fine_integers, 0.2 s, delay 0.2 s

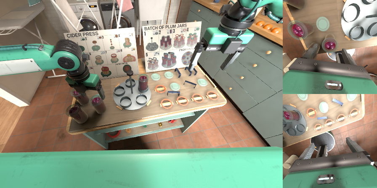R 434 -251 296, 0 0 -100, 0 -100 0, 110. L 421 217 147, 0 0 -100, -17 -98 0, 85. Camera 129 -2 540, 60 -1 -80, -2 -100 0
43366,-25081,29588,-31411,1,34,11000,42092,21673,14671,-31278,2732,-19,8482

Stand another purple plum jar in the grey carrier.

43358,-25089,29589,-31411,2,19,11000,41905,21563,13080,-31285,2717,-12,8482
